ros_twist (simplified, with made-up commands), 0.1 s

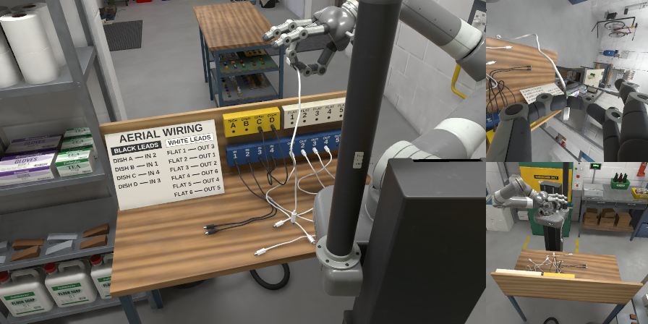R 340 230 584, -29 75 -59, -22 55 81, 0, tips 0 -12 159, 30 95 176, 0 9 160, -30 95 176. Base. Camera -558 301 944, 80 7 -59, 5 -100 -4

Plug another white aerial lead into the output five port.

twist: {linear: {x: 0.040, y: -0.250, z: -0.041}, angular: {x: 0.01, y: -0.01, z: -0.18}}
gripper: {position: 0.000}
thumb: {thumb_x: 0.000, thumb_y: 0.000, thumb_z: 0.000}
index: {index_x: 0.000, index_y: 0.000, index_z: 0.000}
middle: {middle_x: 0.000, middle_y: 0.000, middle_z: 0.000}
ring: {ring_x: 0.000, ring_y: 0.000, ring_z: 0.000}
cmd_vel: {linear: {x: 0.000, y: 0.000}, angular: {z: 0.00}}
